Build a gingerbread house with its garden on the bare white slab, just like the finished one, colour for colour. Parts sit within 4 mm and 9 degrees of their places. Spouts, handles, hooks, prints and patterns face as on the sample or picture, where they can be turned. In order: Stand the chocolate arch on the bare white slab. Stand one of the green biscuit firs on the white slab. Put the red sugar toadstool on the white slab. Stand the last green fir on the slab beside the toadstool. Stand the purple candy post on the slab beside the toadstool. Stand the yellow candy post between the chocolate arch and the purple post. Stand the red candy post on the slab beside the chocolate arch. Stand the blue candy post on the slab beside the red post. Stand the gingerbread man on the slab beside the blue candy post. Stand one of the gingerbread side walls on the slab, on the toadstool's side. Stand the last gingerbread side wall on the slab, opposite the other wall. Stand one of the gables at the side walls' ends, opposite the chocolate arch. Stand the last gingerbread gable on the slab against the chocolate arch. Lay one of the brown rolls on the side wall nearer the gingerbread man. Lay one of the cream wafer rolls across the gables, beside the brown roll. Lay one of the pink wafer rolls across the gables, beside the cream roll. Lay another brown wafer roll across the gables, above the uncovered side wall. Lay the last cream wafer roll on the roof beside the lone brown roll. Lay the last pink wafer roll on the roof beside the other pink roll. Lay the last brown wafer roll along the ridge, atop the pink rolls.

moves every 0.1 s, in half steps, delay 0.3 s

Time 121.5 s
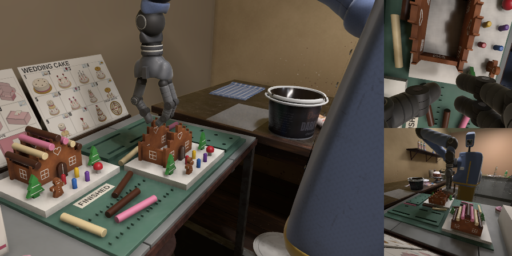C521 R471582471504600500594496466017t500480676i515519678m485519678e550454529

R452568449501486504500
R464580460500486506500
R478584474500488506500e458556494
R491578487500490506500e471546496
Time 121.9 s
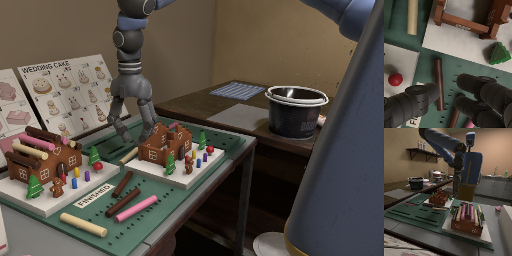C521 R459592459502600500597498474020t500478676i515520678m485520678e537458522

R498556494500494503500e481540503
R500532497e492528506
R500514497500498503500
hold
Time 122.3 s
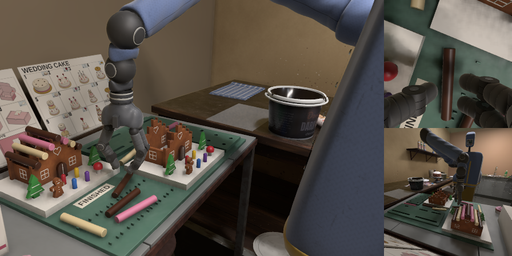C521 R455609455499600500598501482025t500476676i515523678m485523678e526469519

hold
R502508499502502499500
R502520499
R500526497
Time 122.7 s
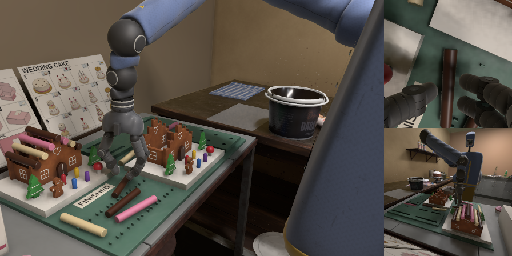C521 R455612455498600500599502483025t500476676i515523678m485523678e525472519

R500526497t500504500i500496500m500496500
R500518497i500495500
R500506497t500504500m500496500
Rt500504500i500495500m500496500
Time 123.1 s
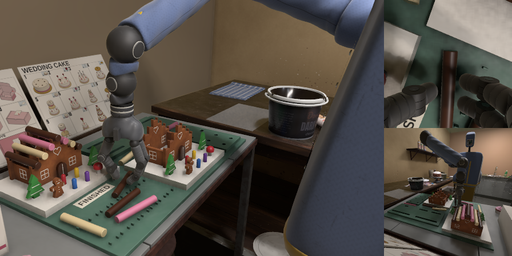C521 R455617455499600500598501483025t500476676i515523678m485523678e524475519

Rt500504500i500495500m500496500
Rt500499500i500500499m500495500
Rt500502499i500499499m500499499
Rt500503499i500498499m500499499
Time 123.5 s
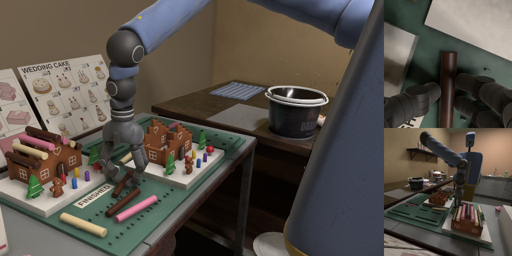C521 R455619455499600501598501483016t500480677i515518678m485519678e523477519

R502492499t500505498
R502482499t500504499
R500470497
R500464497i500497499
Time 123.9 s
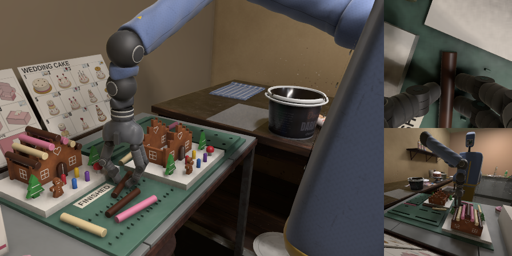C521 R455619455499600500598501483015t500480677i515517678m485518678e523477519

R500468497502512499500m500498499
R502474499500524497500
R504474502499530498500e509496508
R504472505500534500500e515492511
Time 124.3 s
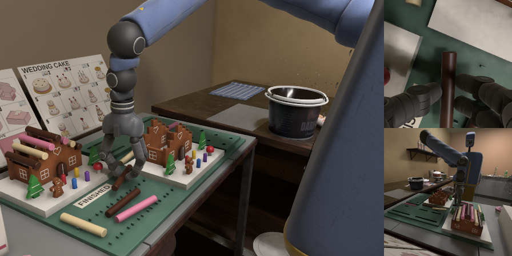C521 R455612455499600501598501479014t500481677i515517678m485518678e525473519

R506472508500536500500e516496513
R509474508500536500500e517500517
R511476509500536500500e518500519
R512480511499536498500e518502519
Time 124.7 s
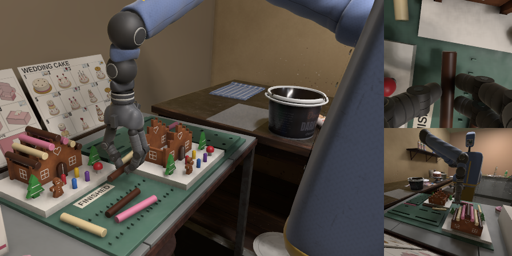C521 R456607456499600500591501459014t500481677i515517678m485518678e527472520

R513480512499536498500
R514480514500536500500
R516482515500536500500
R516484515499536498500
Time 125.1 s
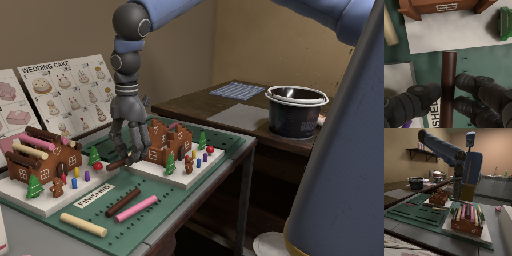C521 R458603459500600500576500435014t500481677i515517678m485518678e531471524

R516486515499536498500
R514486517500536500500e521502516
R516486515502536499500
R517486517502536499500
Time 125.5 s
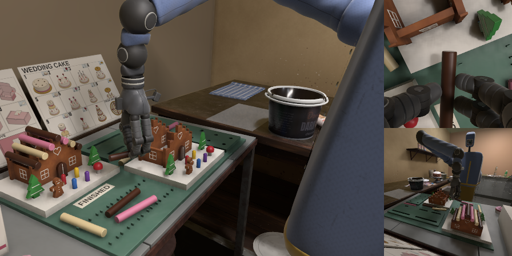C521 R462599463500600499552499415014t500481677i515517678m485518678e538472530

R516488518500536500500
R516488518499536498500
R517488517499536498500
R517488517500536500500e527502519
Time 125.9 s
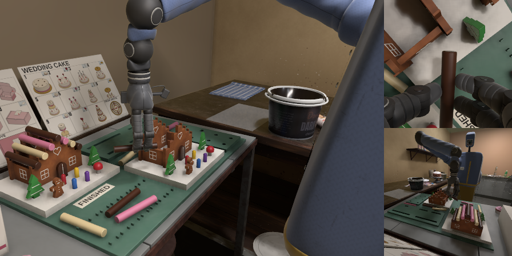C521 R465597468499600500527500404014t500481677i515517678m485518678e543472534

R517488517500536500500e526502518
R517488517500536500500e527504519
R517490517499536498500
R517492517499536498500
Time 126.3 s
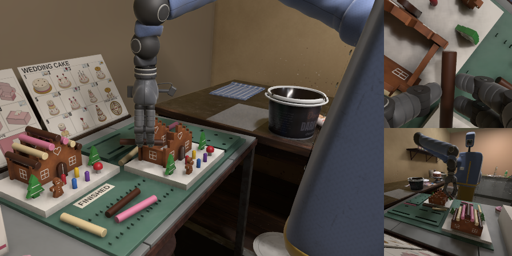C521 R469595472499600499503499400014t500481677i515517678m485518678e547472537

R518494519500536500500
R517494517500534500500
R516498515500532500500
R512504511500528500500e515510511
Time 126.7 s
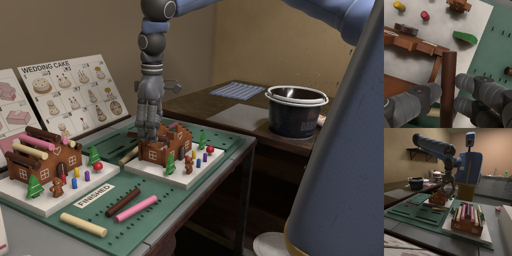C521 R472593476499600498475498403014t500481677i515517678m485518678e553473541

R505512506502520499500e508508509
R501514502
R500510497500502500500
hold
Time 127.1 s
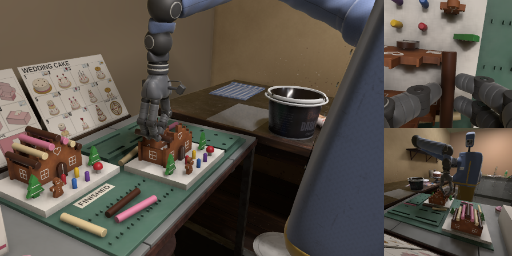C521 R475594480498600498453498412014t500481677i515517678m485518678e558475544

R502498499500500500500
hold
R502498496
R502500496500502500500
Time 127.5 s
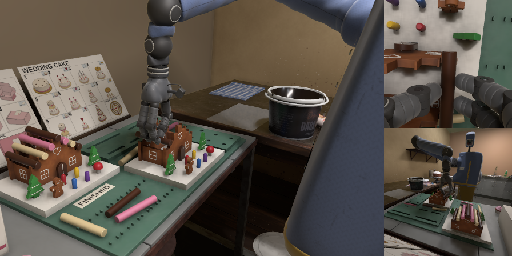C521 R476596480498600498451498413014t500481677i515517678m485518678e557476544

R505504496
R503506497
R502506496
R500508497
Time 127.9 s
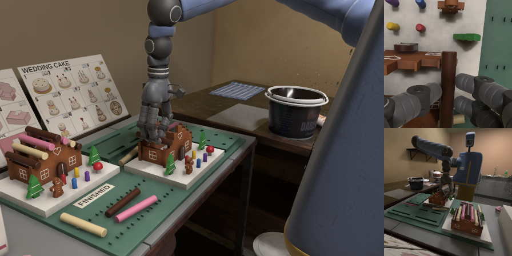C521 R476596480499600498451498413014t500481677i515517678m485518678e557477544

R500508497
R500506497
R500504497
R500502497
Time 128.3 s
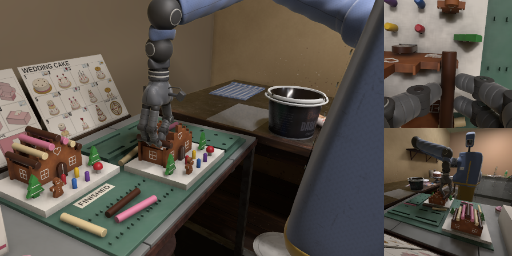C521 R476599480499600498451498413014t500481677i515517678m485518678e557478545

hold
hold
Rt500502499m500499500
R500496497t500501500i500499500
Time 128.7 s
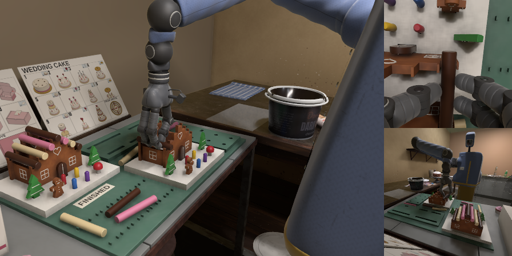C521 R476600480499600498451498413014t500481677i515517678m485518678e557479545

R500494497t500499500i500501500m500501500
R500492497t500498500i500502500m500502500
R502486499t500496500i500504500m500504500
R502478499i500504500
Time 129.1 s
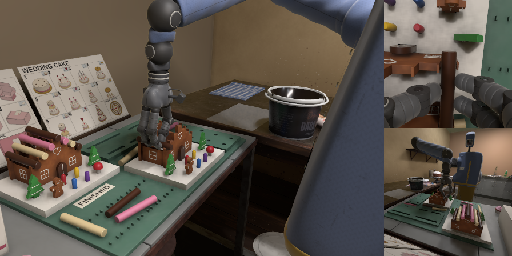C521 R476600480499600498451498413015t500480677i515517678m485518678e557479545

R500464497t500497500i500504500e510474497
R497450497e507448484
R488436505503498500500m500501500e509428477
R478424511502496499500t500498500i500502500m500503500e510436478
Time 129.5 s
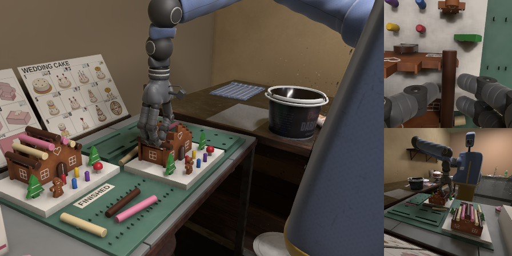C521 R476595480498600498451498413023t500476677i515522678m485522678e558476544

R463436521500496500500t500491500i500509500m500510500e503464485
R448460534500496500500t500498500i500502500m500502500e488484486
R437486543t500491500i500509500m500509500e476500487
R436508542502498499500t500498500i500503500m500502500e466514487
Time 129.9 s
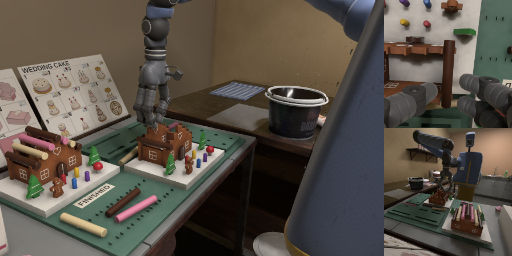C521 R473582482499600499452498412026t500475677i515523678m485524678e559464540

R443530535502496499500t500489500i500511500m500511500e464526491
R451546529t500498500i500502500m500502500e464534494
R463562524501498502500t500491500i500509500m500509500e467542499
R472570516501496502500t500498500i500502500m500502500
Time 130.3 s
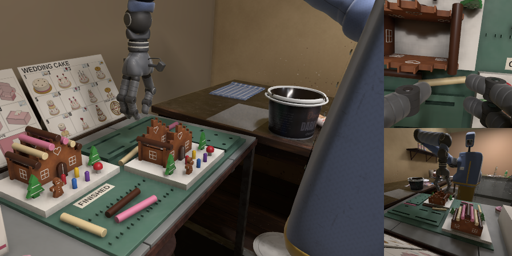C521 R459581491500600498454499411041t500467677i515531678m485531678e555463537

R482574510t500490500i500510500m500510500
R487574506503498503500t500498500i500502500m500502500
R493566501501498502500t500491500i500510500m500510500e480544504
R497558500501498502500t500485500i500515500m500515500e483536501
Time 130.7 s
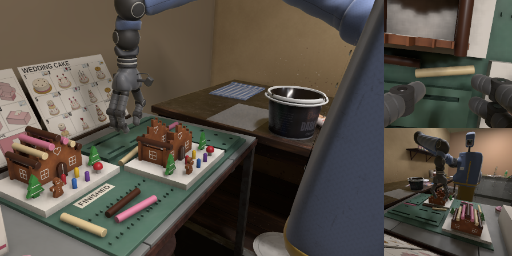C521 R451595497500600498457499410055t500460677i515538678m485538678e547470536

R500542497501498502500t500477500i500523500m500523500
R500526497t500477500i500527500m500527500
R500512497t500479500i500522500m500522500
Rt500486499
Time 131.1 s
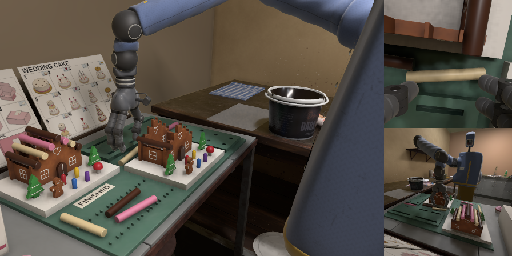C521 R450610498500600499458499409080t500448677i515550678m485550678e543479536

hold
hold
Rt500499500
R500498497
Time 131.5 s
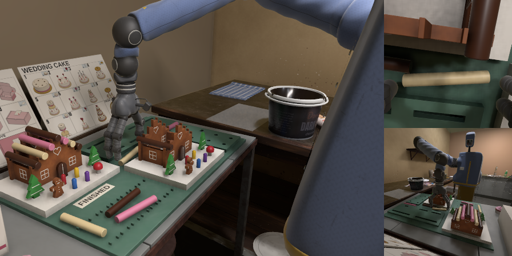C521 R450613498500600499458499409128t500424677i515575679m485575679e542482537

R502508499
R502520499
R500526500
R499526498t500504500i500498499m500498499
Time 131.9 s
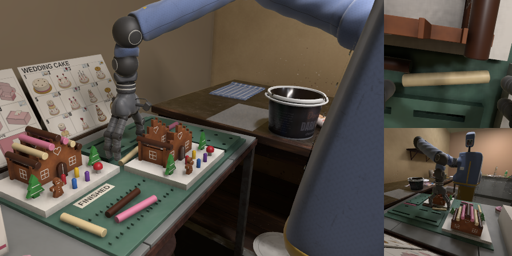C521 R450613498499600499458499409131t500422677i515576679m485576679e542482537

R500518497t500506500i500497500m500497500
Ri500496500m500496500
R502498499i500495500m500495500
Rt500502500
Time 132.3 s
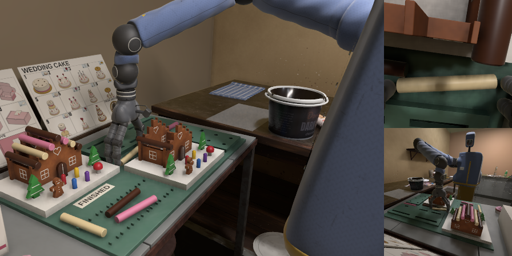C521 R450619498500600499458499409126t500425677i515574678m485574678e541486537

R500498497t500498500i500501500m500501500
R500498497t500501500i500499500m500500501
Rt500501501
R500492497t500503500i500497500m500497500
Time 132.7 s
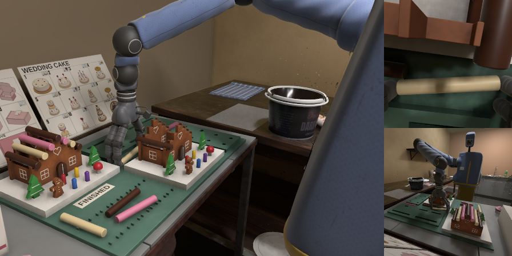C521 R450619498500600499458499409120t500428677i515571678m485570678e541486537

R500484497
R500472497i500497500
R500462497502498499500i500496501m500499500e500478494
R502460496502488499500t500503501m500499500e501472492
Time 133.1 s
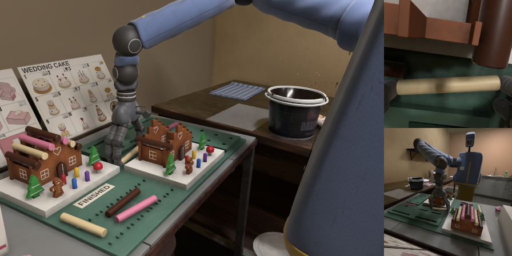C521 R450618498500600499458499409120t500428677i515571678m485569679e541486537

R502460496500478500500e505470493
R502458499500470500500
R503452497500464500500m500499500
R503450495500462500500i500496500
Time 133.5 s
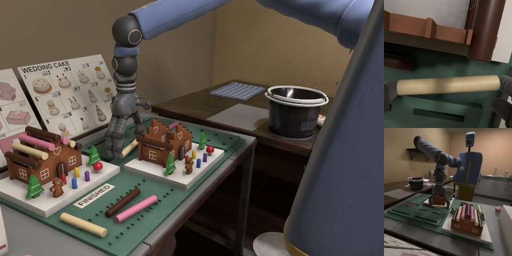C521 R450611498500600500464500407118t500428677i515570678m485568679e542481536

R506450495500464500500
R509452492500464500500
R511454491499462498500e509462489
R515454490500462497500
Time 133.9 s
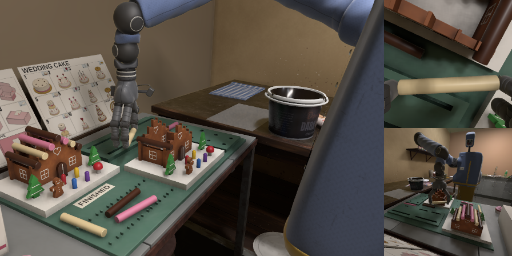C521 R451601498499600500491499400117t500429677i515570678m485567678e544473535

R518454487502464499500
R525462484500464500500
R533468483500464500500
R537478479500464500500
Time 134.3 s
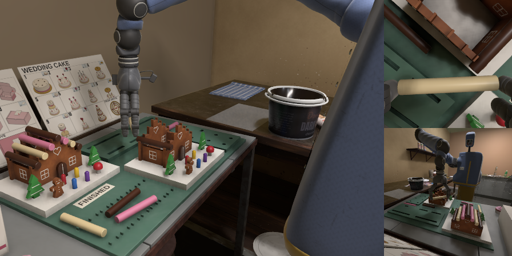C521 R454591496500600499519499402117t500429677i515569678m485567679e547464533

R539486478500464500500e523480502
R540494476499462498500e520484502
R540498476499462498500e517490504
R542504475500464500500e516492507
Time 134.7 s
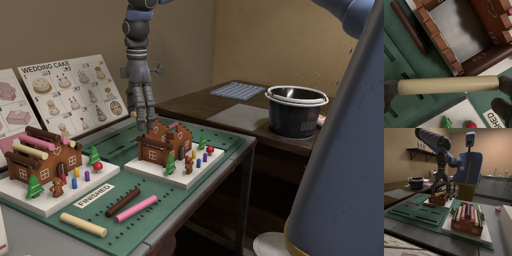C521 R462586492500600500549500413116t500429677i515569678m485567679e554456533

R543508477500464500500
R537510479500466500500t500503500m500499500
R530514483499470498500
R517518489499480498500i500497501
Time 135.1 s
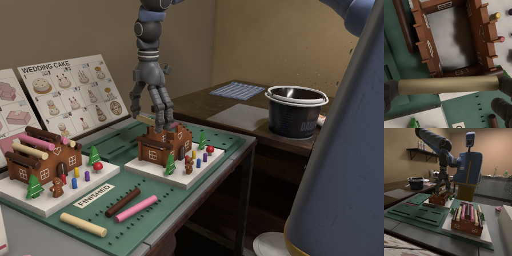C521 R470586488500600500569500428116t500429677i515569678m485567679e557453533

R506520495500490500500i500496501m500499500
R502512496
Rm500499500
R500498497
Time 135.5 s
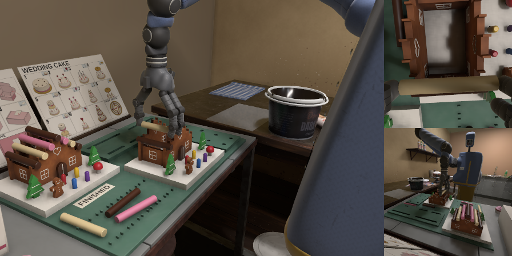C521 R475591485500600499582499443115t500430677i515569678m485566678e558454535

hold
Rt500501500i500497500
R499502498
R497506500m500501500
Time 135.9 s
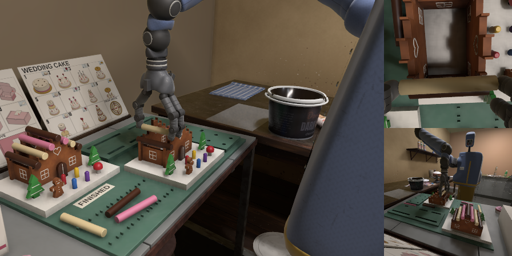C521 R475592485500600499582499443115t500430677i515569678m485566678e558455535

R499506498t500501500i500498500
R500506497i500499500
R500508497
R500508497t500501500
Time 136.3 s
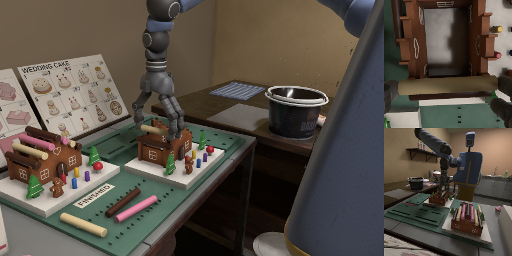C521 R475593485501600499582499443115t500430677i515568678m485566678e557455535

R500506497
R500504497e496504498
R500502497
hold
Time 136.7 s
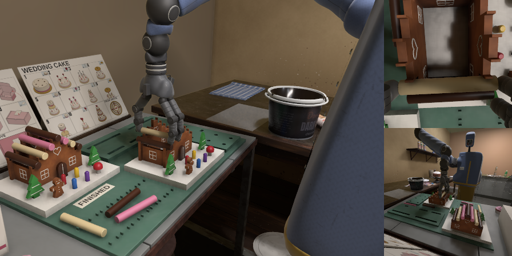C521 R475595485501600499582499443116t500429677i515569678m485566678e557457535

hold
Rt500501500i500499500
R500496497t500501500i500499500
R500494497t500499500i500501500m500502500
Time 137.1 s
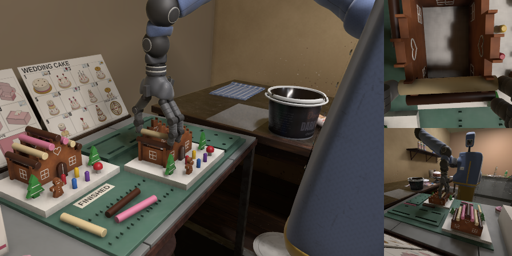C521 R475596485501600499582499443116t500429677i515569678m485566678e556457535

Rt500497500i500503500m500503500
R500494497t500495500i500504500m500505500
R500492497t500493500i500507500m500508500
R500486497t500495500i500505500
